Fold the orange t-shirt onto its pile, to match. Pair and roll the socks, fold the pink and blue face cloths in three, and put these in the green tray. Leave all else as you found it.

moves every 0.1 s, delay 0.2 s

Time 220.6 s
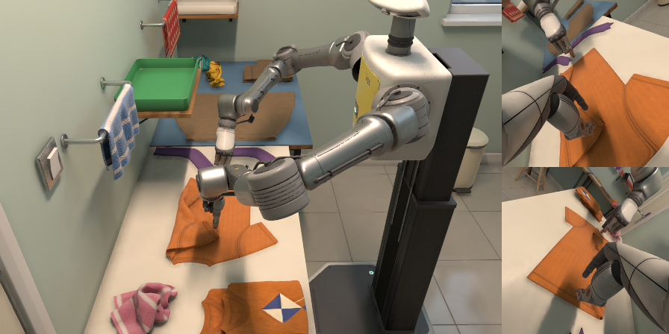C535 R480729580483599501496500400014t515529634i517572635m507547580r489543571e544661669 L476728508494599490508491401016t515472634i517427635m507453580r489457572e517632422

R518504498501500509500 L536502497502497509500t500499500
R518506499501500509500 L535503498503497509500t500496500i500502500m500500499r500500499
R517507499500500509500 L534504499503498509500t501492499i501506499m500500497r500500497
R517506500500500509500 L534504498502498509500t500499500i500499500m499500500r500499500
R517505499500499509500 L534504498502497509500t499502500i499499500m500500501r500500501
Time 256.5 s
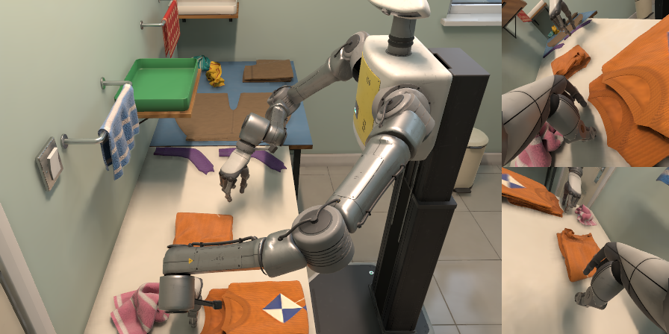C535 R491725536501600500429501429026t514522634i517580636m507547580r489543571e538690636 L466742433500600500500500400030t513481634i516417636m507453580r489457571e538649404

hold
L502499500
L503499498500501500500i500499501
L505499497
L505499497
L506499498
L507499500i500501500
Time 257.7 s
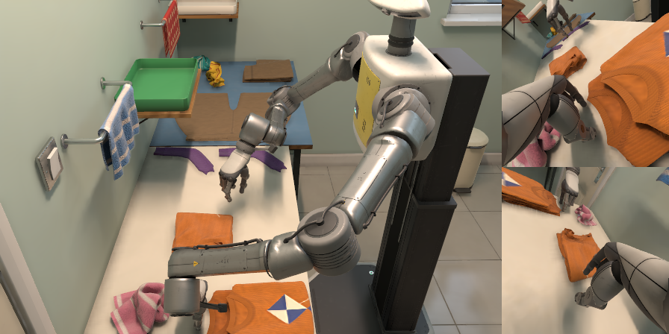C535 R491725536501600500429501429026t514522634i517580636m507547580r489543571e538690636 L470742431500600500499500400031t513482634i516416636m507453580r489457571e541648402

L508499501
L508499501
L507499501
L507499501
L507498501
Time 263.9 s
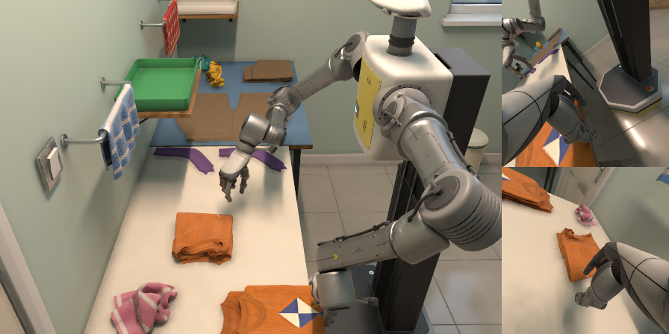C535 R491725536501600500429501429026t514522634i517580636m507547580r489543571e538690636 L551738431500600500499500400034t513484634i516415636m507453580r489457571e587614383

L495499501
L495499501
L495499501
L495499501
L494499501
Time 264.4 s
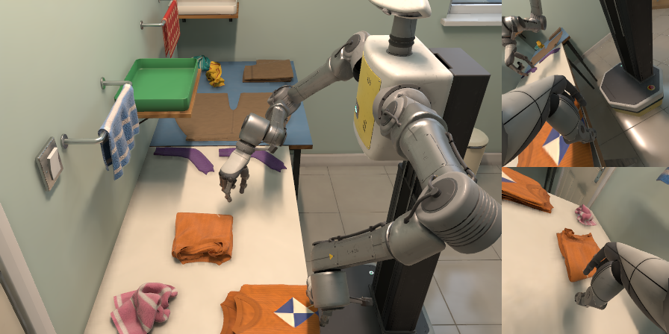C535 R491725536501600500429501429026t514522634i517580636m507547580r489543571e538690636 L548738431500600500499500400034t513484634i516415636m507453580r489457571e586615383

L494499501
L495499501
L495499501
L495499501
L495499501
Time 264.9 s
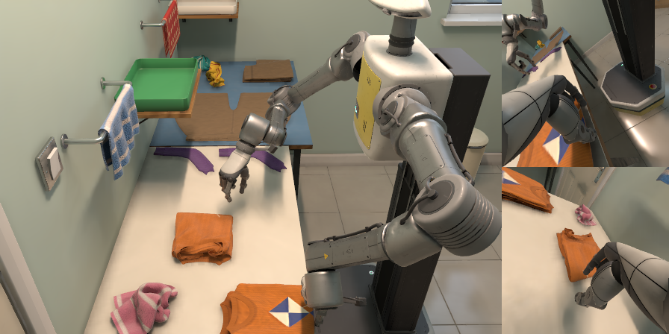C535 R491725536501600500429501429026t514522634i517580636m507547580r489543571e538690636 L545738431500600500499500400034t513484634i516415636m507453580r489457571e585616383

L495499501
L495499501
L495499501
L495499501
L495499501
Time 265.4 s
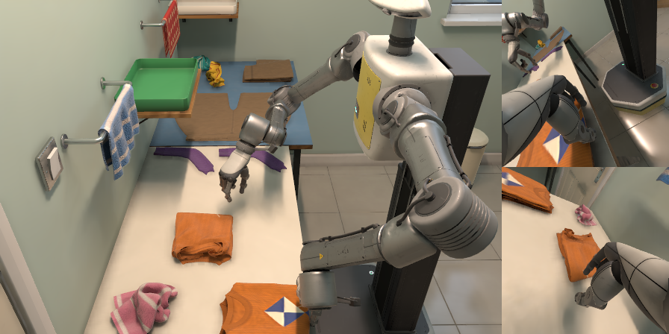C535 R491725536501600500429501429026t514522634i517580636m507547580r489543571e538690636 L542738431500600500499500400034t513484634i516415636m507453580r489457571e584617383

L495499501
L496499501
L497499501
hold
hold
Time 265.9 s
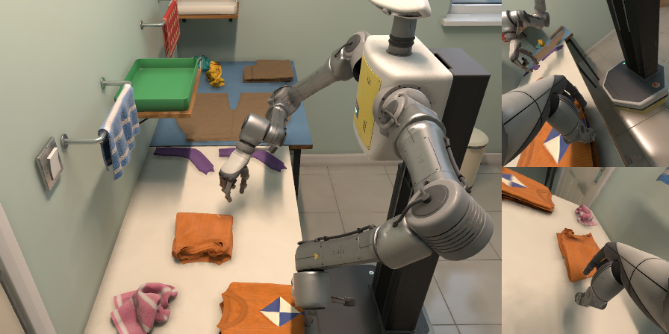C535 R491725536501600500429501429026t514522634i517580636m507547580r489543571e538690636 L539738431500600500499500400034t513484634i517415636m507453580r489457571e582618383

hold
R501499501499497500500 L504488502t500498500i500502500
R501498501499494501500 L507476503t500493499i500507499m500500498r500499498
R501498502500492501500 L508470504t500499500i500501500m499500500r500499500
R501499501500492501500 L504472507t500498500i500503500
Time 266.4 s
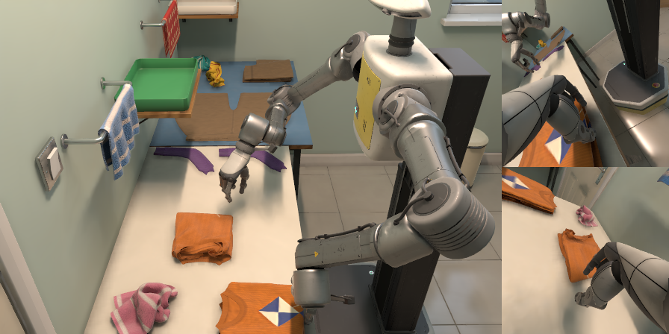C535 R491725536501600500431500427026t514522634i517580636m507547580r489543571e538690637 L539735431500600500499500400032t513483634i517416636m507453580r489457571e583617383

R500500500499492501500 L488481518501500500500t500501500i500499500m500500501r500500501
R499500498499491502500 L472491529
R498500497499490503500 L463496536
R499500497500491503500 L461496537t500499500i500501500e470523502
R500500498500491503500 L462495538t500496500i500504500m500500499r500500499
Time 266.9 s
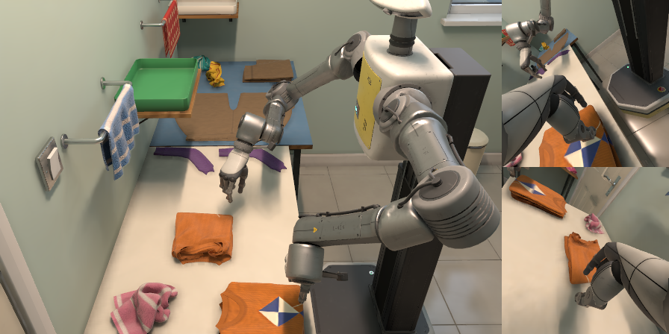C535 R490725535497600499443498418026t514522634i517580636m507547580r489543571e536686639 L533726440500600500499500400028t514480634i517418635m507453580r489456571e584612383

R500500498499491503500t500501500 L464495538t500499500i500501500m500499500r500501500
R499500498499491504500 L464495537t500497500i500502500
R499500498499491504500 L462495537t500501500i500499500m500500501
R499501498499490503500 L462496537
R499500498499490503500i499499500 L462496537t500500501i499500500
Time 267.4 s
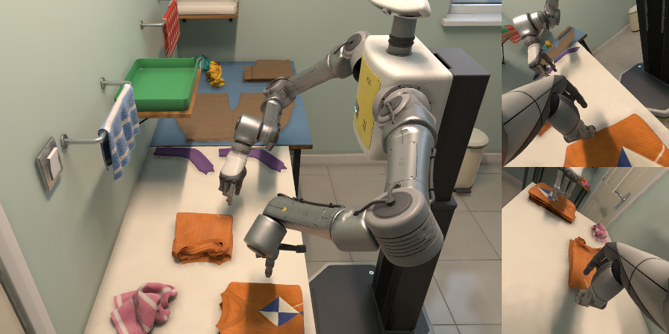C535 R489726534491600498458495409025t514522634i517580636m507547580r489543571e533683640 L513724459501600500499500400025t514478634i517420635m507453580r489457571e567625386

R499500498499491503500 L463495537t500496500i500504500m500500499r500499499
R499500498499491503500i500499500 L464495537t500499500i500501500r500499500e461516522
R499500498500491503500 L464495537e460513525
R499500498499491503500 L463496537t500501500
R498502497498493503500 L465501538498500503500m500500501
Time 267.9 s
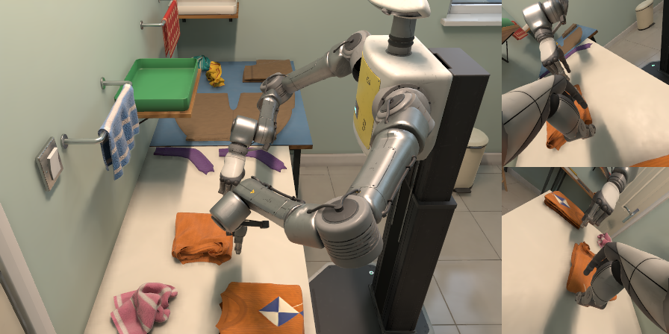C535 R488726532486599495475492403025t514522634i516579636m507547580r489543571e531679641 L493722479501600500499500400023t514477634i517422635m507453580r489456571e547636395

R497503497498494502500 L467505540496500506500
R496503497498495502500 L469508541495500507500
R495503497498496502500 L469508541495500507500
R496504497497496502500 L469509540495501507500
R496504496497496502500 L468509540495501507500
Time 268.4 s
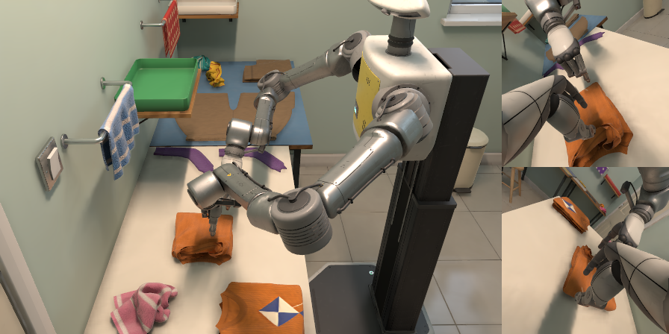C535 R485728530483598491487488402025t514522634i517579636m507547580r489543571e528676641 L474724499494600495499495400024t514477634i517421635m507453580r489456571e528643411

R496504497498496503500 L468509541496500507500
R496504496498495503500 L469509541496500507500e474509546
R496504496498495502500 L469509540495501507500
R496504497498496502500 L471509537495501507500
R498511498 L482513523
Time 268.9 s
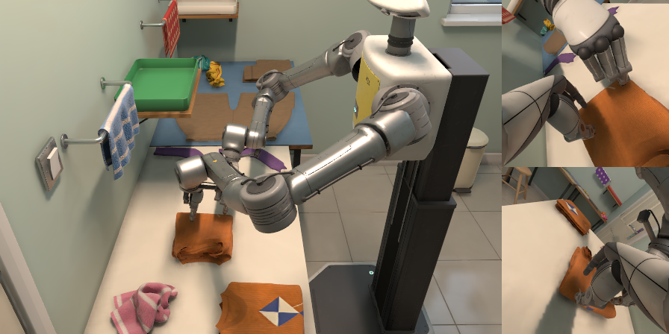C535 R483730528480597485496484401025t514522634i517579636m507547580r489543571e527676640 L456729520484598486499486401024t514477634i517421635m507453580r489456571e514650433

R500516499499499500500 L494516508
R502511499 L501512499
hold
hold
R501499500
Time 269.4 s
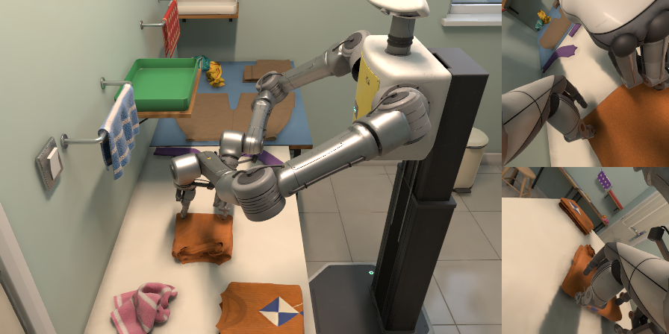C535 R482736527479596483499482402025t514522634i517579636m507547580r489543571e527676638 L449736528480596483499483402024t514477634i517421635m507453581r489456571e509654447

hold
hold
L501499499
R501499499 L501500498
hold
hold
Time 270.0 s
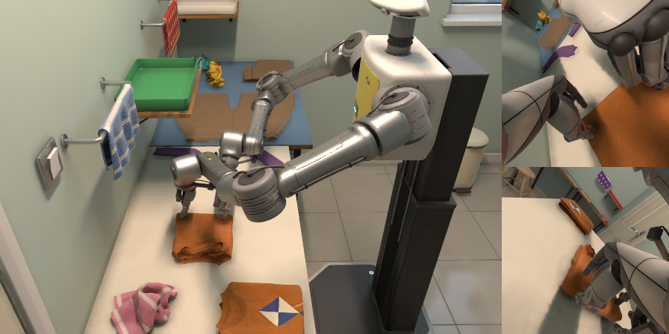C535 R482736527479596483499482402025t514522634i517579636m507547580r489543571e527677638 L449736528479596483499483401024t514477634i517421635m507453581r489456571e509655447

hold
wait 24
R501501500 L501500500
R500506500 L501505500
R500511500 L501510500
R500513500 L501513500
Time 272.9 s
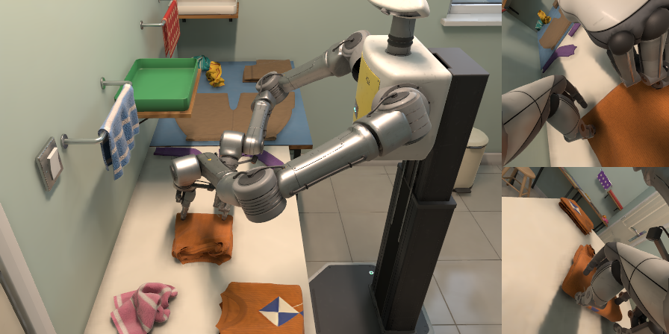C535 R481736527479596483499482402025t514522634i517579636m507547580r489543571e527677638 L449736528479596483499483401024t514477634i517421635m507453581r489456571e509655447

R501512500 L500512500
R501509500 L500508500
R501505499 L501504500
R500503499 L501502499
R500503500
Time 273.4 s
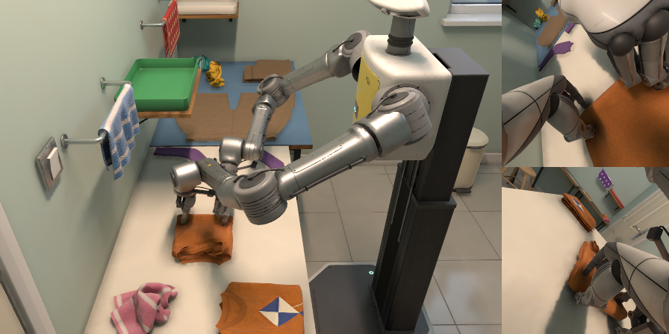C535 R481742526479596483499482402025t514522634i517579636m507547580r489543571e528679637 L449742528479596483499483401024t514477634i517421635m507453580r489456571e510658449

hold
Ri499500500
L500503499
Li499500501
Lt500499500
Rt500502500i500497500 Lt500497500
Rt500504499i501494499 Li500501500
Rt501511498i502488497m500500497r500501498 L501503498t501493499i501506499m500500498r500500499
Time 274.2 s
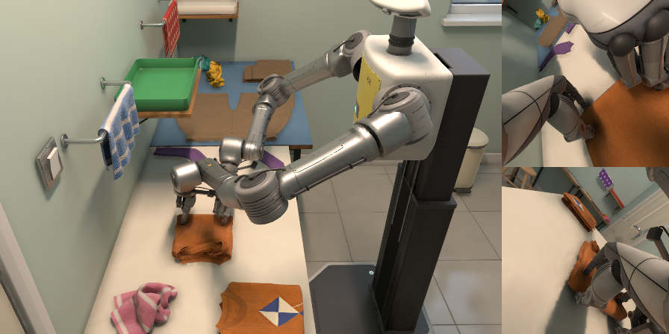C535 R481742526479596483499483402024t514523634i516579636m507547580r489543571e527679636 L449742528479596484499483401024t514478634i516423635m507453580r489456571e510658449

Rt501518496i502482495r500500497 Lt500499500i500501500m500500499r500501500
Rt501517496i502484496m500500496r500500497 Lt500498500i500502500m499500500
Rt500512497m500500497r500500497 Lt500498500i500501500m500500501
R501501500t499504500i500496500m500500497r500500497 Lt500491499i501507499m500500499r500499498
Rt499501500i500498500m500500497r500500497 Lt501485497i502515497m500500496r500500497
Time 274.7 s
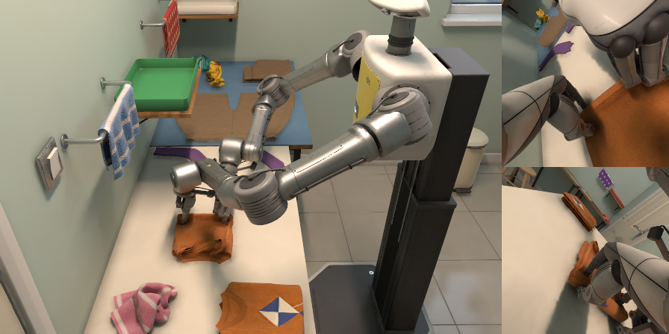C535 R481743526479596483499482402002t517537631i518564632m507547577r489543568e527679636 L449742528479596484499483401019t515474634i516425635m507453579r489457571e510658449

R501502500t499500501i500499501m500500497r500501497 Lt501483496i502516496r500500497
Rt499499501i500500501m500500497r500501497 L501502499t499505501i499494502m500500502r500500502
R501502500t499498501i499502501m500500497 L501502500t498510502i498487503m500500502
R500503500t499498501i499502501m500501499r500501500 Lt498511502i498486503m500500502
Rt499498501i499502501m500500501r500500502 L501503499t499509501i499488502m500499502
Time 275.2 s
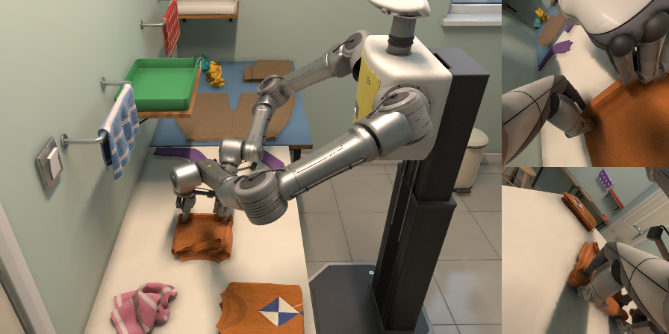C535 R481743526479596482499482402002t516537632i518563633m507547572r489544564e527679636 L449742527479596483499483402005t516465633i517435633m507453577r489457569e510659449

Rt499497501i499503501m500500503r500500503 Li499489501
Rm500499504r500499503 Li499488501
Rm500500504r500499503 Lt500501500
Lt501496500i499495502
Rt499496501i500503501m500500502r500500502 Lt501493499i500500501m500501499
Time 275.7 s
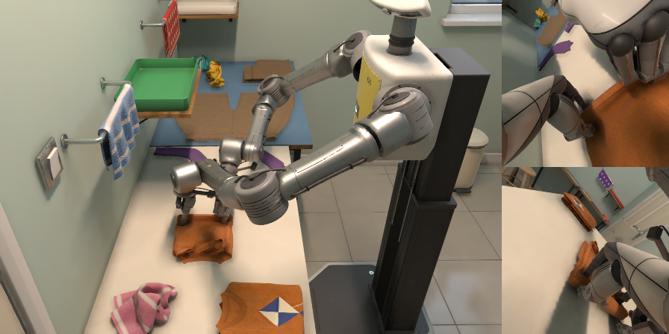C535 R481743526479596482499482402004t516536633i517566634m507547573r489544566e527679636 L449742527479596483499483401020t514477635i517428635m507453580r489456571e510659449

Rt499494501i500505501m500500502r500500503 L501503500t501487498i501506499m500501497r500500497
Rt499493501i500506501m500500502r500500504 L501503500t502481495i502514496m500500496
Ri499506501m499500502 Lt501487497i501511497m500500496r500500497
Rt498491502m499500502 Lt500492498i500505499m500500497r500500497
Rt499495502i499501501m500500503 Lt500493498i500504499m500500497r500500497
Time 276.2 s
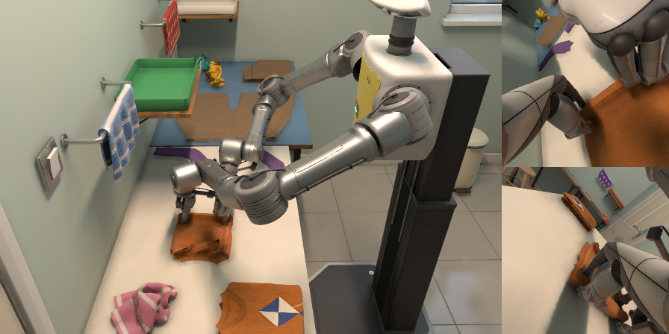C535 R481743526479596482499482402006t516536633i517569635m507547577r489544570e527679636 L448743528479596483499483401007t516467633i518434634m507453578r489456569e510659449

R501503501t500502500i501495499m500500501r500500499 L502502500t500488497i501508498m500500497r500500497
Rt500509498i502487496m500500497r500500497 Lt500489497i501507498m500500497r500499497
Rt501512497i503484495 L501502500t500491498i501505499m500500497r500499497
Rt501511497i502487496m500500496r500500497 L501503500t500490498i501506499m500500497r500499497
R501503500t500511496i501488496m500500497r500500497 Lt500488497i501508498m500500497r500499497
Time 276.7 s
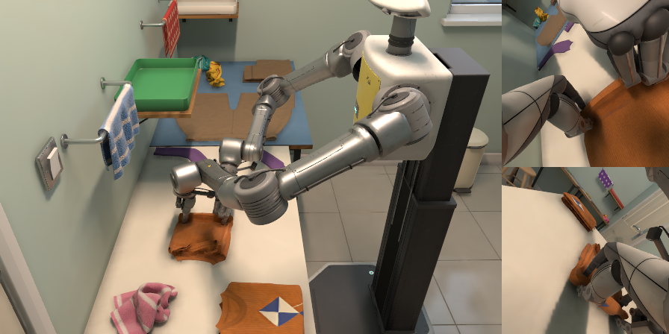C535 R481743526479596483499482402004t516537633i517567634m507547579r489544570e527679636 L449743527479596483499483402001t516463633i518439633m507453573r489456565e510659449

Rt500511496i501487496m500500497r500500497 L502502500t501488497m500499497
R500504501t500511496i502487496m500500497r500500497 Lt501490498i501506498r500499499
R500504501t500511496m500500497r500501497 Lt500493498i500503499m500499499r500499499
Rt500511497m500500497r500501497 L501503500t500496499i500501500r500499500
Rt500511497m500500497r500501497 Lt500494499i500503500m500500501r500500501
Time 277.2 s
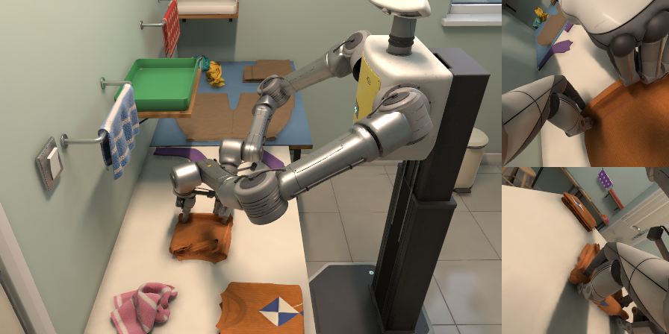C535 R481743526479596482499481402000t517540632i517564634m507547573r489544566e527679636 L449743527479596483499482402001t516463633i518439634m507452568r489454561e510659449

R500505501t500512496i502487496m500500497r500501497 Lt501489497i501508497
Rt500512496i502486496m500501498 Lt501485496i502512496
Rt500512496m500501498r500501499 L501503500t501483495i502514495r500500499
R500504501t501513496m500501499r500501499 Lt501483494m500500499
Rt501513496i503485495 Lt501483494i502514495
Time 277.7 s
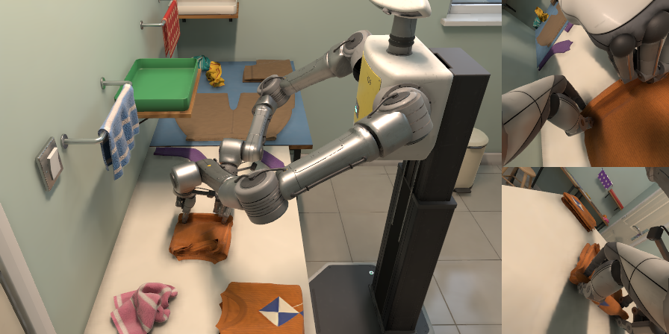C535 R481743526479596482499481402000t517541633i517564634m507548569r489546561e527679636 L448742527479596483499482402001t516462634i517439634m507452569r489454561e510659449

Rt501513496 Lt502482494
Rt501514495 L502502500t502482494
Rt501514495i502484494 Lt502482494
Rt501514495 Lt502482494
Rt501514495 Lt502482494
Rt501514495 L501503500t502482494i503514494
Rt501514495 Lt502482494
Rt501514495 Lt502482494
Rt501514495 Lt502482494
Rt501514495 Lt502482494
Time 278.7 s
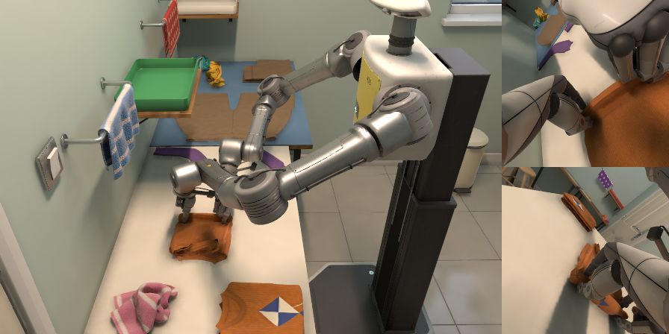C535 R481743526479596482499481402000t517541633i517563634m507548568r489546560e527679636 L448742527479596483500482402000t517461634i519439634m507452568r489454560e510659449

Rt501514495 Lt502482494
Rt501514495 Lt501482494
Rt501514495 Lt501482494
Rt501514495 Lt501482494
Rt501514495 Lt501482494
Rt501514495 Lt501482494
Rt501514495 Lt501482494
Rt501514495 Lt501482494
Rt501514495 Lt501482494
Rt501514495 Lt501482494
R501499499502501500500t501514495 L502497498t501483494
R501488495503501500500t501514495 L502487494502501500500t501483494
R502478491503501500500t501514495 L502478491503502500500t501483494
R503472489503501500500t501511496i502488496 L503473489503502500500t501483494
R504471489504501500500t500506498i501493498 L504471488503501500500t501485495i501513495m500499500
R504470487505500500500t500504499i501495499 L504470486504500500500t501483494i501515494
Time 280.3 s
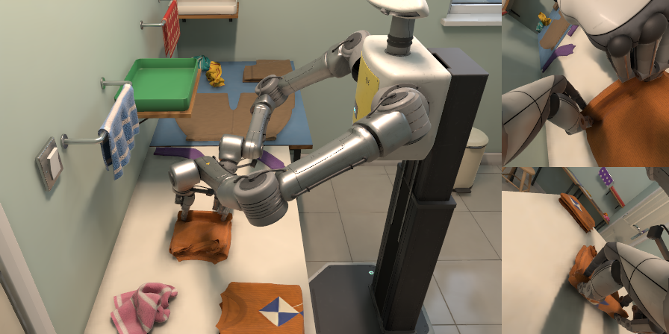C535 R481737524479597486498485401000t517541633i517562634m507548568r489546560e526679635 L449737525479597486498485401000t517461634i519439634m507452568r489454560e510656445

R504470486505499500500t500504499 L503470484505499499500t502483494
R504470485505498500500t500505499 L503470483505498499500t501483494
R505470484504498500500t500505498 L504470483504498500500t502483494
R507471483503498500500t500506498 L507471483503498500500t502483494e507483480
R508472483503499500500t500506498 L509472482t502483494
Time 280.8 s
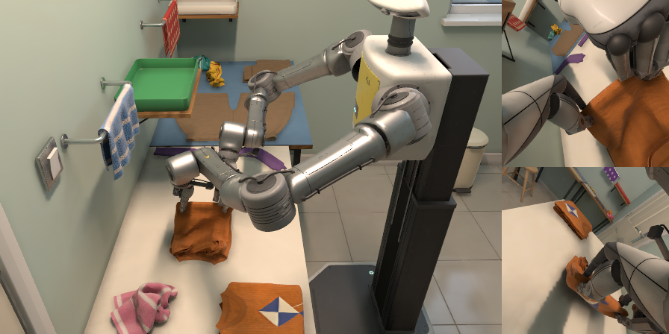C535 R482722517479598493499493400000t517540633i518563635m507548568r489547560e519671629 L450721517479598493499493400000t517460634i517439634m507451568r489454560e513649433

R509473483502499500500t500505499i501494498 L509473482502499499500t502483494
R508473483502499500500t500505499 L508474482503499499500t502483494
R508473483502499500500 L508474482503499500500t502483494
R509472483502498500500t500506498 L509473482502499500500t501486495i502512495
R509473483502498500500t500506498 L509473482502498500500t501484495i502514495
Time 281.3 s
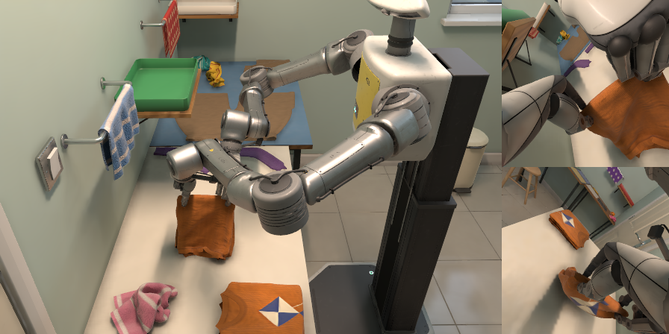C535 R486707508479598498501498400000t517540634i518563635m507548568r489547560e511664621 L454707508479598497501498400000t517460634i517439634m507451568r489454560e519640421

R510474487502498500500t500506498 L509473484502498499500t502483494i503515494
R511475493501497499500t500505498 L511475488501497498500t501486495i502513495
R512475497500496498500t500505498 L512475492500496497500t501488496i502512496
R512475498500495497500t500505498 L513476494500495497500t501490497i501510497e507484492
R512475498500495497500t500505498 L512475494500495498500t500492498i501508498e507481492
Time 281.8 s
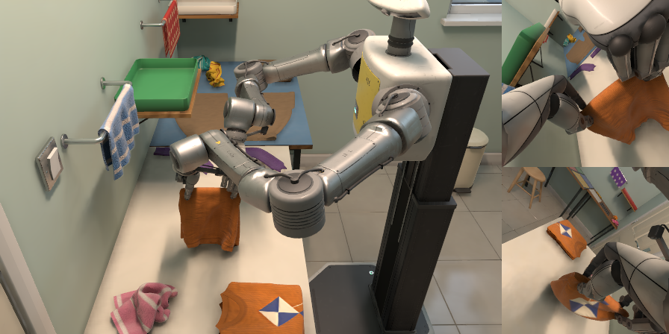C535 R490694501480598500506501400000t517540633i518563635m507548568r489547560e506654613 L458694499480598499505501400000t517460634i517439635m507451568r489454560e526632411

R512475497500495497500t500506498i500493498 L513475492500495498500t500493498i501507498e509484491
R512477498501495497500t500505499i500494499 L513476492500495497500t500492498e508488492
R512475498501495498500t500506499i501493498 L513475493500495497500t501490497i502509497e509486493
R510482499500497498500t500506499i501494498 L510482495500496497500t501492498i501507498
R505490500t500506498i501494498 L506490498t501492498
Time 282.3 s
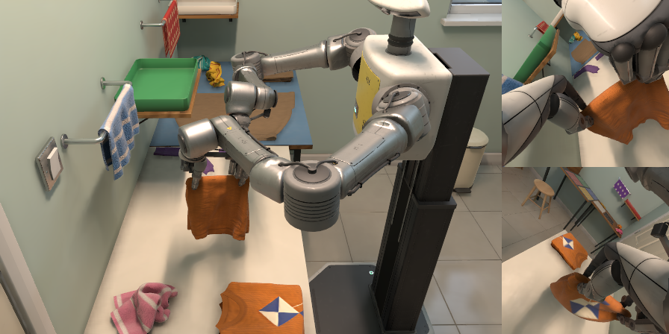C535 R496681499485599499515501401000t517540633i517562635m507548568r489547560e503645611 L465681494485599498515500401000t517461634i517438635m507451568r489454560e531623406

R501496501t500506498 Lt501492498
Rt500506498 Lt501491498
Rt500506498 Lt501491497
Rt500506498 Lt501491497i501508497
Rt500506498 Lt501491497
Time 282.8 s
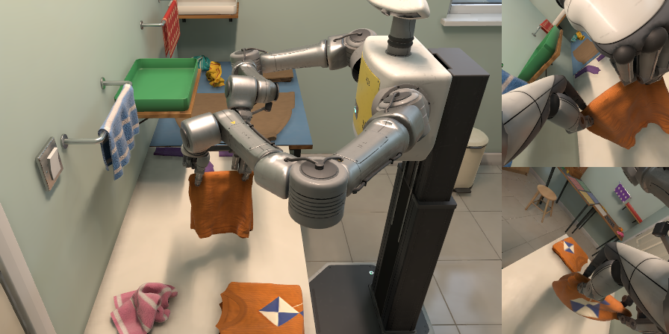C535 R498678498487599498516501401000t517540634i517562635m507548568r489547560e502642610 L466677493487599498517500401000t517461635i517438635m507451568r489454560e533620404

R502499502t500506498 L501499503t501491497
Rt500506498 L501499503t501491498i501508498
Rt500506498 Lt501491498
Rt500506498 Lt501491498
Rt500506498 Lt501491497
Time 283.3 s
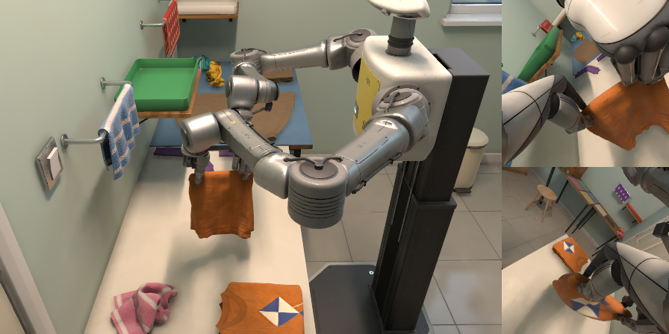C535 R498678499487599498516501401000t517540633i517562635m507548568r489547560e502642610 L466677494487599498517500401000t517461634i517438635m507451568r489454560e533620405

Rt500506498 Lt501490497i502509497
Rt500506498 Lt501490497
Rt500506498 Lt501490497
Rt500506498 Lt501490497i501509497
Rt500506498 Lt501490497
